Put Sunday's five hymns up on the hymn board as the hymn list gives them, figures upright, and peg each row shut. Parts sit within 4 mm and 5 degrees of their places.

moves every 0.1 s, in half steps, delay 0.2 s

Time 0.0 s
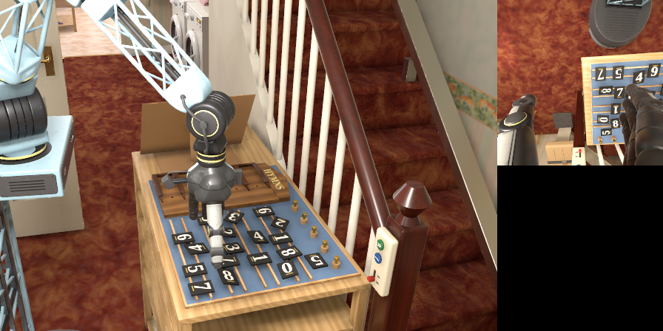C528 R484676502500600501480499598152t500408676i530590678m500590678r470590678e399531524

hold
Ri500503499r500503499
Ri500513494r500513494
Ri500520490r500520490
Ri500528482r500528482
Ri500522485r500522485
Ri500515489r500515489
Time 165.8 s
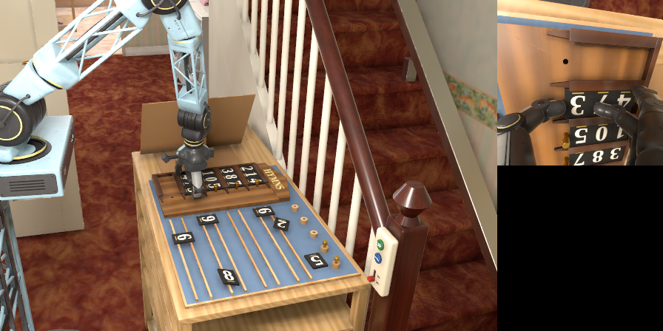C528 R458729643494598517470483594045t500464658i530600674m500533661r470599674e449557581

hold
Rt500501500
hold
R500498500t500500501i500525483m500497499r500525483
R500488500m500494499
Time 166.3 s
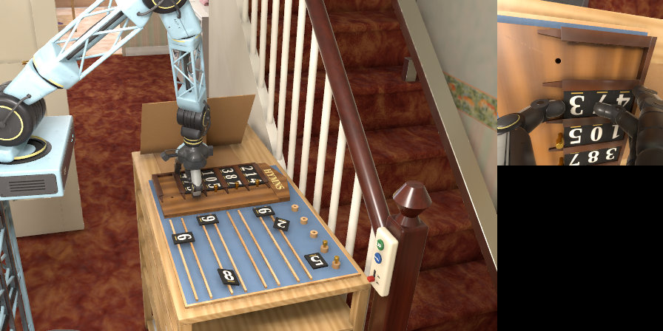C528 R458729645494598517470483594046t500463659i530600674m500533661r470599674e449557583

R503476497m500491499
R516462487m500489500
R533456473499500498500t500503498m500498499r500502499
R560464454t500509496i500498502m500491496r500497503
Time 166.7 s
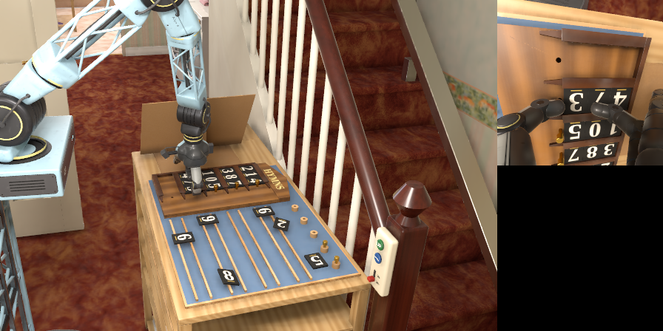C528 R459725644495598517470483594039t500463659i530624658m500525660r470623657e447554579

R582478439497500500500t500502499i500501499m500498500r500501500
R594492429t500504500m500496501
R596498427497500500500t500505501r500502498
R596500427497500500500t500509500i500501499e518534424
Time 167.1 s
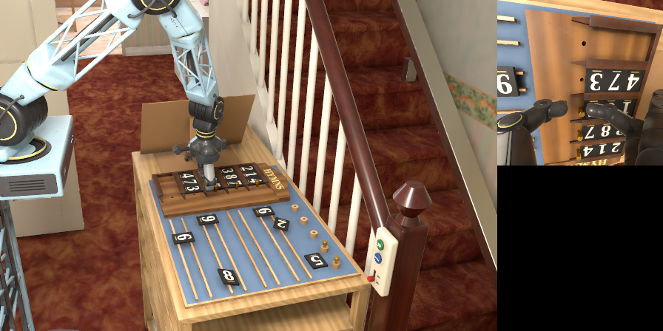C528 R472719635496599515470484594029t500468657i530623658m500520659r470623658e447554567

R597500429497500500500t500506500e517536432
R597502426496500498500t500506499e515536439
R596500427496500498500t500504500
R594500429t500501499m500498499
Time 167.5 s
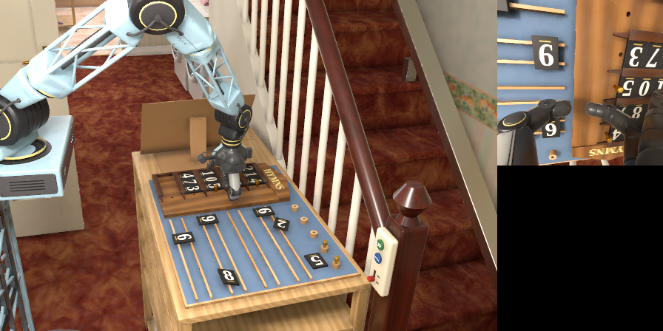C528 R491719620495599514470485594022t500474658i530623659m500519660r470624657e451561551

R594500429496502498500t500505497i500499501m500489495r500496504
R595502430t500501500i500502498m500501500r500501500
R595500430496500498500t500502500i500502498m500499500r500499500
R595500430496500498500m500506503r500501499
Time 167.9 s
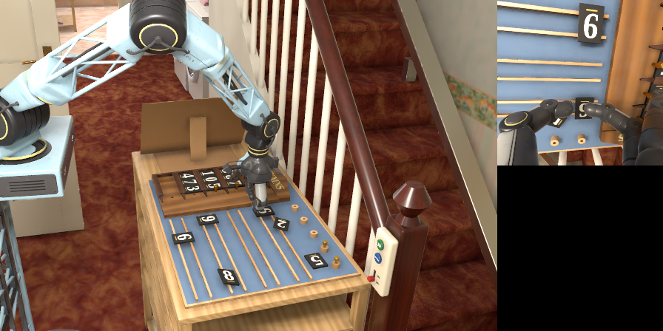C528 R513719604496599511470488595012t500478656i530622659m500513657r470624658e455570539

R596500427t500501501i500503497r500502498
R595500430497500497500r500503497
R595500430496500498500r500504496e519550479
R595500430495500497500e521552485
